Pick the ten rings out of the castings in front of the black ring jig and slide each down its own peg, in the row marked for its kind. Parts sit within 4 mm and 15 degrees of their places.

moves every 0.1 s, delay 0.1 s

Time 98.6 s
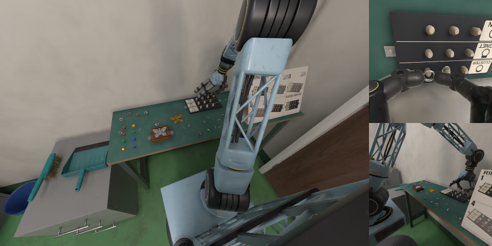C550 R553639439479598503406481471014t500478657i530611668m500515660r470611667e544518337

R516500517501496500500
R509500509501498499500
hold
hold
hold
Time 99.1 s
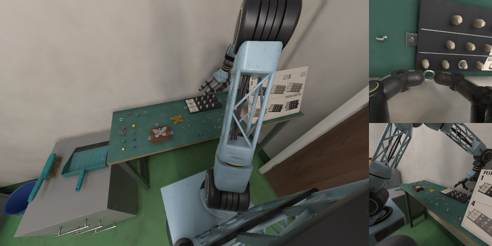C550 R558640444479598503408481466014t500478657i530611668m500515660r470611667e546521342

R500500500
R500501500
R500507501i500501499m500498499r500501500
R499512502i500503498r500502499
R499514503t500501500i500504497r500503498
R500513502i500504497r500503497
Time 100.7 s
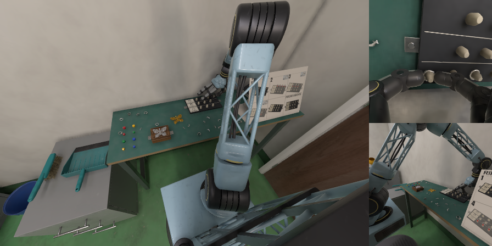C550 R558651445479598503408481466014t500478658i530620662m500515661r470621661e545524347

hold
Rt500498500m500502500
Rt500498500r500500501
Rt500496500m500505501r500499501
Rt500495500m500506501r500500501
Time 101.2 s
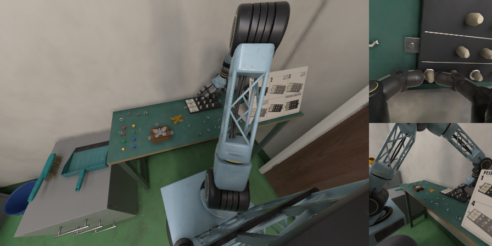C550 R558652445479598503408481466016t500477658i530619662m500516660r470619662e545525348

Rt500495500m500507501
Rt500496500m500506501
Rm500505501
hold
Rm500502501
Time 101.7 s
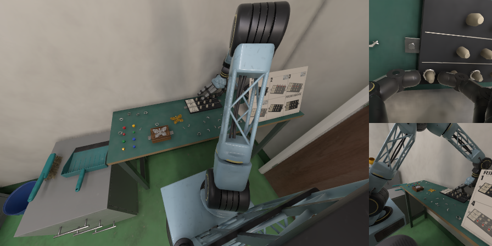C550 R558652445479598503408481466028t500471657i530619662m500522660r470619662e545525347

Rt500499501
Rt500501501i500505495m500500499r500506495
R499500500t500502500i500504496m500499499r500504496
R499496500i500502498
R499491500t500502500i500499501r500499500
R500486500r500499501
R499484499
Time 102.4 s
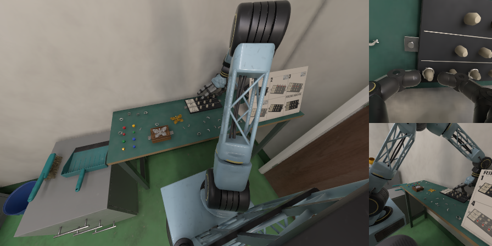C550 R558650445479598503408481466026t500473657i530622659m500522660r470622659e545524347

R492483497500498500500
R482485494500496500500i500502498m500502500r500502498
R469489489500495499500i500503497m500503500r500503497
R459493485500493499500i500503497
R449494482500491499500
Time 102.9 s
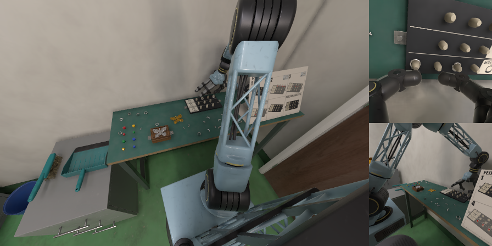C550 R548642441479598502410482461027t500474657i530623658m500524660r470623658e541519339

R444497481500490499500
R442498479500490499500
R442498479500490499500
R442499480501490499500e481494486
R441499480501490500500e481495488
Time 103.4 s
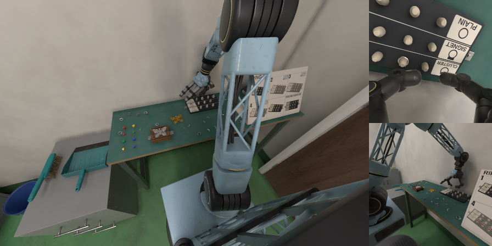C550 R521641432481598500417484447028t500474657i530624657m500524660r470624657e534515332

R442499479500489500500
R443500479500489499500
R442500479501490499500
R441499479501490500500
R442499479500490500500
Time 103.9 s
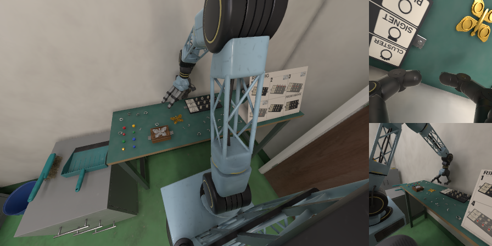C550 R490641421484599498428487431028t500474657i530624657m500524660r470624657e525513326

R442500480500490500500
R442500479501490500500
R442500479501489500500
R442500479501489500500
R442500480501490500500e478505500
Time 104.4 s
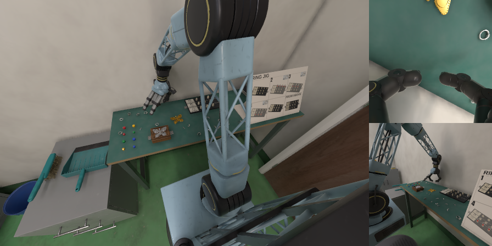C550 R456640409486599496445489418028t500474657i530624657m500524660r470624657e514514326

R442500480501490500500
R442500479501490500500
R443500479501490500500
R442500479501490500500
R441502479501490500500
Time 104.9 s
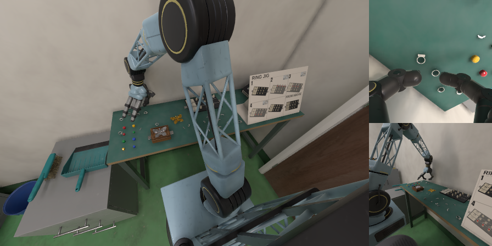C550 R427640400487599495459490409028t500474657i530624657m500524660r470624657e504517327

R444503480501490500500
R451504482501491500500
R460505486501493501500e478510501
R473504490501495501500
R483503494501497501500
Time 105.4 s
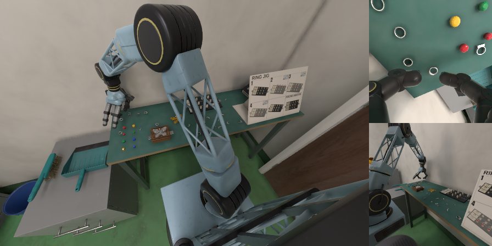C550 R400642390489599495475492404028t500474657i530624657m500524660r470624657e490524330

R493501498
R498500499
hold
hold
R499508501500498500500
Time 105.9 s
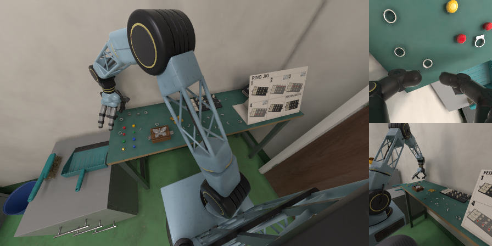C550 R395643389489599496477493403028t500474657i530624657m500524660r470624657e487525330

R497515501500497500500
R496521502500497500500
R497522501500497500500
R498520501
R500516500500499500500
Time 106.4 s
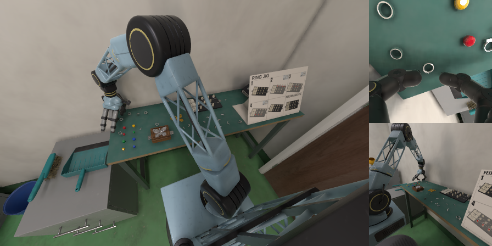C550 R394651389489599495482493402028t500474657i530624657m500524660r470624657e484528333

R500510500
R500506500
R500503500t500499501
hold
Rt500501502m500499501
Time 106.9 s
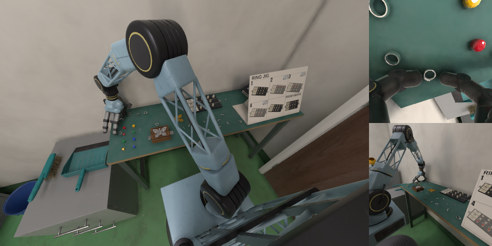C550 R394656389489599495483493402027t500474656i530624657m500524660r470624657e483530335

Rt500504502m500495501
Rm500495500
Rm500494499
Rt500503501m500494500
Rm500495500
Rt500503501m500495500
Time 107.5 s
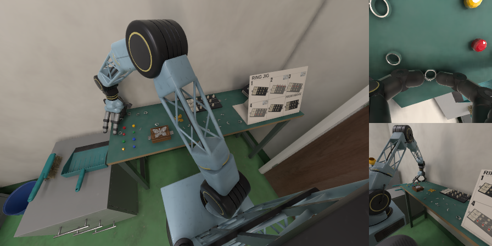C550 R394655390489599496483494402016t500478657i530624657m500518660r470624657e483530335

Rt500499500i500500501m500498499r500500501
Rt500500499i500496504m500497498r500496503
Ri500493506r500494505
Ri500493506r500492506
Ri500493505m500498499
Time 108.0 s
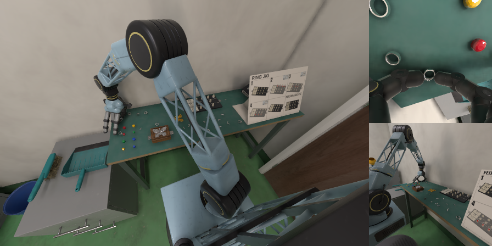C550 R394655390489599495483494402015t500478657i530621660m500516660r470621660e483530335

Ri500494504r500495504
Ri500495504r500496503
R500499499i500496503r500496503
R500495499r500496503
R500490500t500502500i500498501m500497499
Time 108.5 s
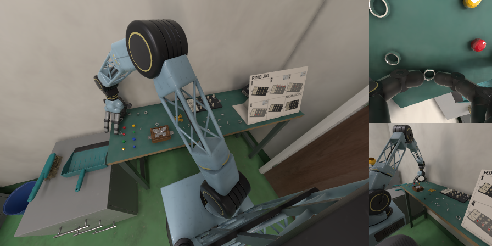C550 R394655389489599495483493402015t500477657i530613667m500516660r470613666e483530334

R502484501i500499501
R509478503500501500500
R518474506500502500500
R531477511500504500500
R541484515500506500500i500501499
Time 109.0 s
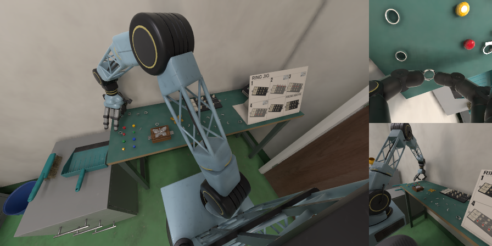C550 R398646391489599495481493402015t500478657i530611668m500516660r470611668e488526332

R552490518499508500500
R558493520499508500500e527485491
R561496522500508500500i500499500
R561497522500508499500
R562498522500509499500
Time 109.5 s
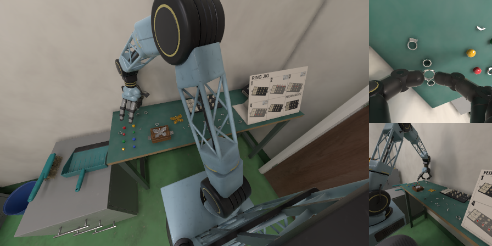C550 R425641400487599497468493405015t500478657i530611667m500516660r470611668e503518327

R560499522500509500500
R560499521500508500500
R561500522499508499500
R561500521499508499500
R561500522500508499500
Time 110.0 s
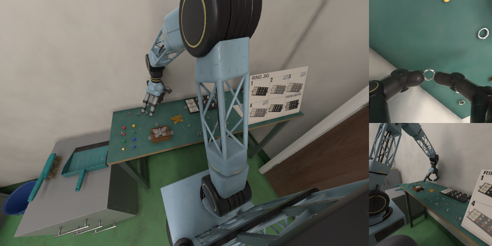C550 R458640411487599498454493412015t500478657i530610667m500516660r470611668e516514325

R561499522500509499500
R561500522500509499500e513499502
R561501522500508499500e512500503
R560500521500508500500
R561500522500509500500
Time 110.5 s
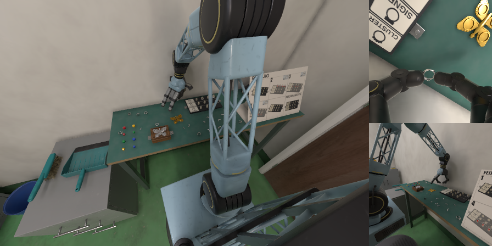C550 R490640423487599500441493420015t500478657i530610667m500516660r470611668e524513326

R560500521500509499500
R552500519500507499500
R543500515501506499500
R530500511501504499500
R518499507500503500500
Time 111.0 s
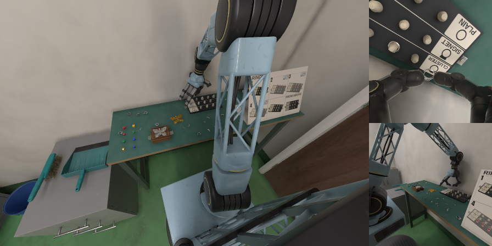C550 R519640432488599502430492429015t500478657i530610667m500516660r470611668e532515331

R509500504
hold
R500500499501500499500
hold
hold
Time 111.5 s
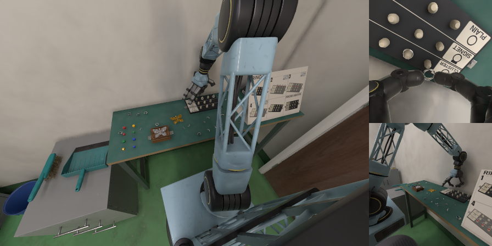C550 R525640434488599502428493431015t500478657i530610667m500516660r470611668e534515332

R499506502
R498511503i500501499m500498500r500501499
R498514503i500503498m500499500r500503498
R498513502i500504498r500504497
R499512501t500501500i500504497r500504497
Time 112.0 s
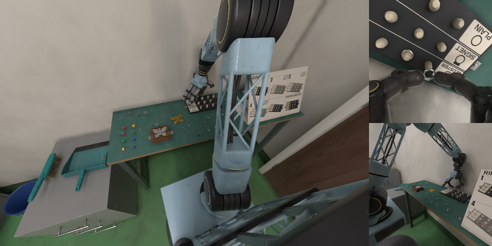C550 R524644435488599502428493431015t500478657i530611667m500516660r470612667e533516334

R500511501i500503498r500504497
R500510500i500503498r500504498
R500510500i500503498r500503498
R500509500i500502498
R500507500r500502498
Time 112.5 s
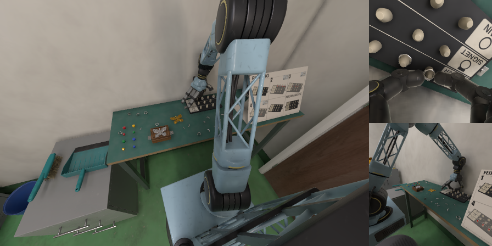C550 R524650436488599503428493431015t500478658i530617663m500516660r470619662e533518337

R500504499i500502499r500506495
R500502499r500505496
Ri500499501m500499500r500501500
Rt500499500m500501500r500497502
Ri500498501
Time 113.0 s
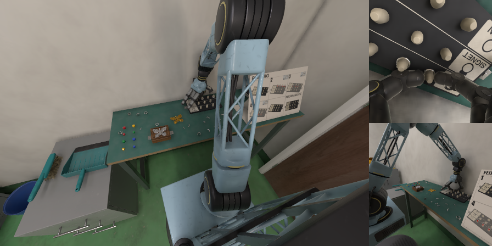C550 R524652436488599503428493431015t500478658i530619662m500516661r470617664e533518338

Rt500498500m500502500r500496503
Rt500497500i500502498m500504500r500500501
Rt500496500m500505500r500501500
Rr500503498
hold
hold
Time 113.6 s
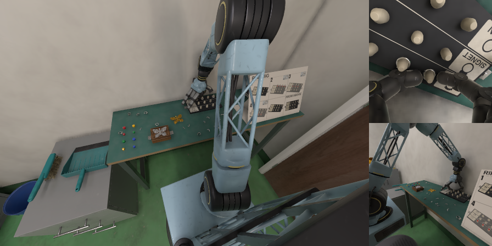C550 R524652436488599503428493431024t500474657i530619661m500521661r470616665e533518338

Ri500501499r500502498
Rt500501500i500502498r500504496
hold
Rr500505496
Ri500502499
R500499500t500501500i500503498r500508493
R500496500r500505496
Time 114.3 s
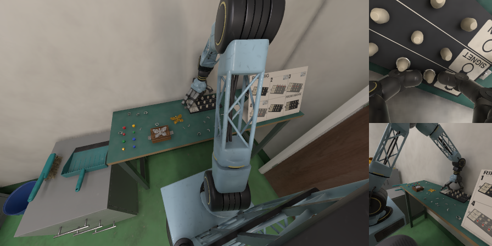C550 R524652436488599503428493431024t500475657i530622659m500522661r470618663e533518338

R500491500r500505496
R500486500r500505496
R499484499t500499501m500502500
R494484495499500500500t500497500m500504499
R487484489499501500500t500497500
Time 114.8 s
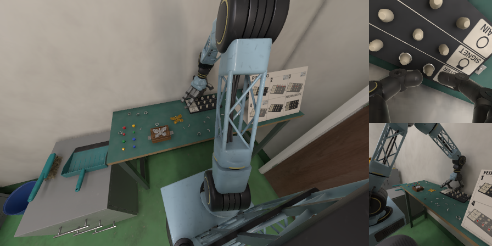C550 R524647435488599503428493431024t500475657i530624657m500522661r470624658e533517336

R477487480499503499500t500498500e489491481
R468492473499504499500e486490477
R460495467499504499500
R457496463498504499500
R455497461498504499500
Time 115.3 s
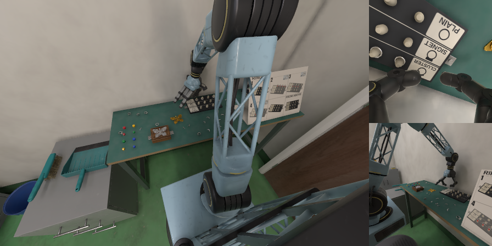C550 R510641424489599502425493435030t500473658i530624657m500526660r470625657e528512325

R455499461498505499500
R455499461498505499500
R454499461498504499500
R455499462498504499500
R455500461498505499500
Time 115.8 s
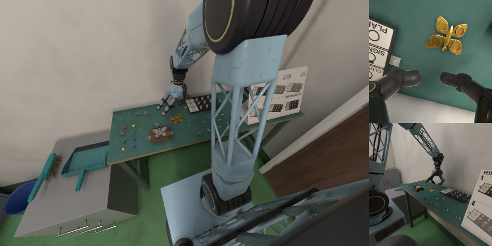C550 R486640404492600500419493442030t500473658i530624657m500526660r470625657e523508313

R454501461498505499500
R456502462497504499500
R461504467498504500500
R468505473498503500500
R477504480499502500500
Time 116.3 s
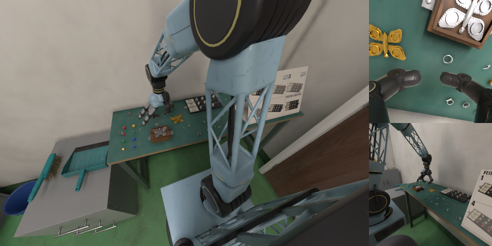C550 R462641384494600498414494449030t500473658i530624657m500526660r470625657e519507306

R486503488499501501500
R494501494499501501500
hold
hold
hold
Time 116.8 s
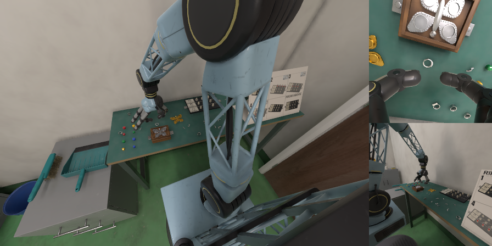C550 R455643378494600497413493452030t500473658i530624657m500526660r470625657e517507306

R500508501
R500516501
R500522501
R500522500
R500520500
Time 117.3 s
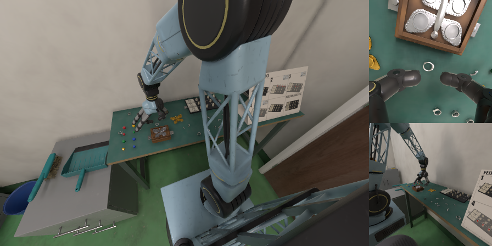C550 R455650378494600496413493452030t500473658i530624657m500526660r470625657e514509310

R500516500
R501510500
R501506500
R500504500
Rt500499502
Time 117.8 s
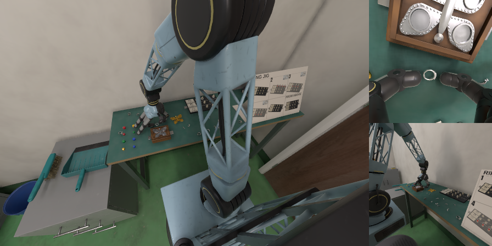C550 R455656378494600497413493452029t500473656i530624657m500526660r470625657e513510313

Rt500503502m500497500
Rt500504502m500495500
hold
Rm500495500
Rt500502501m500495500
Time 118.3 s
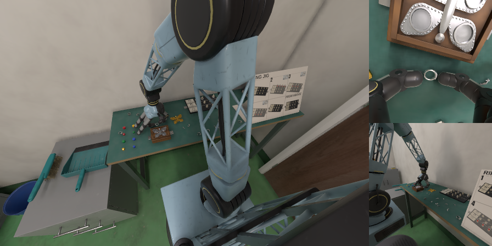C550 R455656379494600497413493452022t500476657i530624657m500522660r470625657e512510313

Rt500502501m500495500
Rt500503501m500495500
Rt500499501m500499500
Ri500496504m500498498r500496504
Ri500493506r500494505
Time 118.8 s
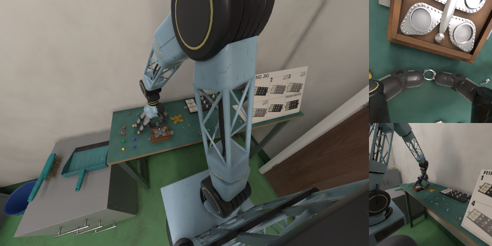C550 R455656379494600497413493452017t500477657i530624657m500517660r470625657e512510313

Rt500502501m500497499r500493505
Rr500495504
Ri500496503r500493505
Ri500496503r500494505
Ri500496503r500495504
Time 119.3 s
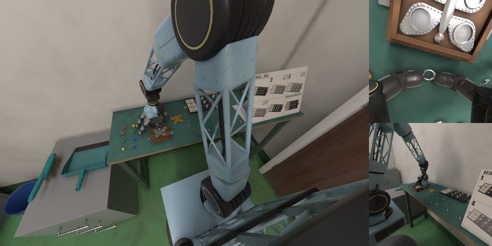C550 R455656379494600497413493452016t500477657i530617664m500516659r470616664e512510313

R499501499
R499498499t500501500i500498501r500499500
R499494499
R500488500t500503499i500498501
R504483510500503500500r500499500
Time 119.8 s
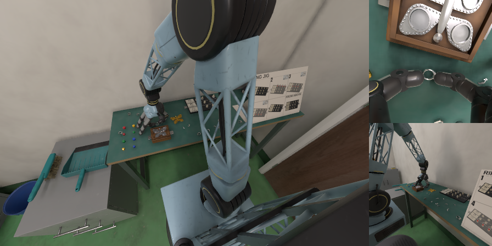C550 R455654378494600497413493452016t500477658i530612667m500516660r470611668e513510312

R511481529500510500500r500499501
R516486540500514500500m500497499
R515494540500514500500t500502499
R510500528500509500500e494505512
R505502513500504500500
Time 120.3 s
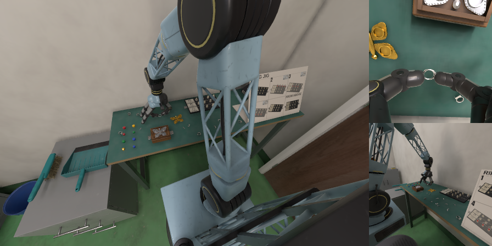C550 R461647394493600498405493469015t500478658i530611667m500517660r470610668e514511316

hold
hold
R500500500
R500504500m500498499r500501499
R501511501t500501499i500501499r500502498
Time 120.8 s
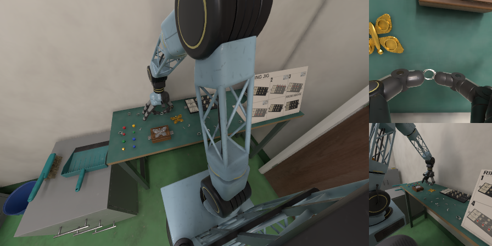C550 R462648395493600498405493471015t500478658i530611667m500517660r470610668e513511316

R501516501i500503498m500498500r500504497
R501515501i500504497r500505497
R501511500t500501500i500504497r500505497
R501508500i500504497r500503498
R500505500i500501500m500499500r500500499
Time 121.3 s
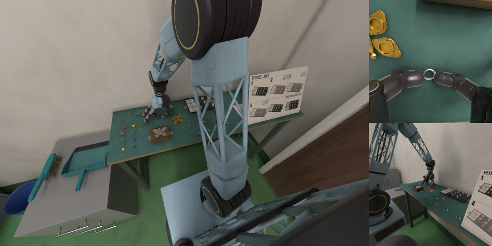C550 R462655396493600498405493471015t500478658i530615664m500516661r470616664e512512320

Rt500500499i500498502m500501500r500498501
Rt500500499
Rt500499499m500502500r500499501
R500501500t500498500
Rm500502500
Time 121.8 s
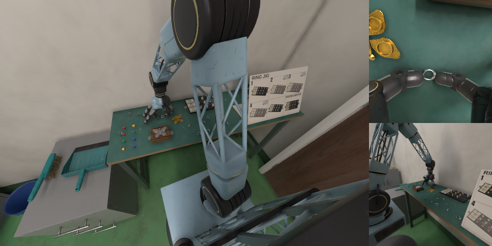C550 R462655396493600498405493471017t500477657i530614666m500518660r470615665e511513320

Rt500495500m500504500
Rt500494501
hold
Rt500496501
hold
hold
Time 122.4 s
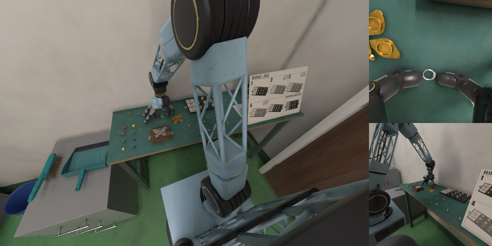C550 R462655396493600498405493471026t500472657i530614666m500522661r470614665e511513320

hold
R500497500
R500492500
R500488500t500501501i500503498m500502500r500503498
R501486500500501500500i500506495m500503500r500506495
R501481500499506500500t500502500i500508494r500507494
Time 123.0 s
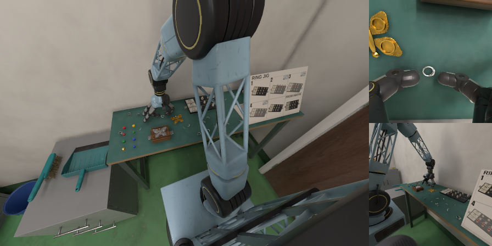C550 R462651396493600498405493471029t500471658i530617664m500523661r470617663e513512318

R501476499498511499500t500502500i500507494r500507495
R501479500497519499500r500505496
R501486500497527499500
R502492499497533500500i500502499
R503494499498537500500
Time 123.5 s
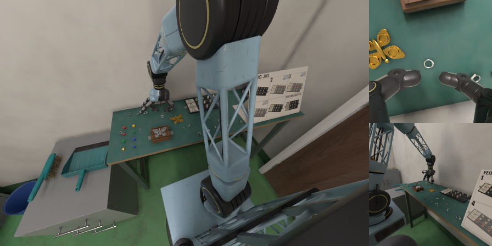C550 R463642396493600496400493505028t500473658i530624658m500525661r470624657e514510314

R504496499499539500500
R503498499501539500500
R503498498501539499500
R503498498501539500500i500501499
R503500499499539502500
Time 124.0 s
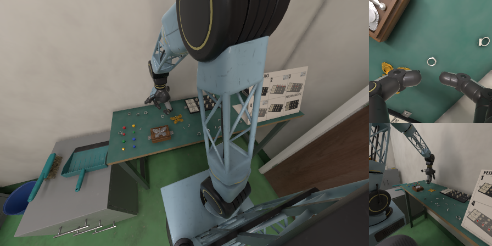C550 R464641395492600502429493570028t500473658i530624658m500525661r470624657e514508309

R504500498497539504500
R505500499497538508500i500502498
R505499498497538512500
R505500498499538516500
R505503498500537517500
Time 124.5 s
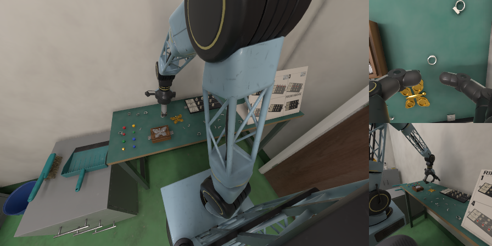C550 R466641394480598506494493600028t500473658i530623659m500525661r470624657e517507304

R505504497502532514500
R503505497503526510500
R501504497502519506500
R501503499502512503500
R501502500501506501500
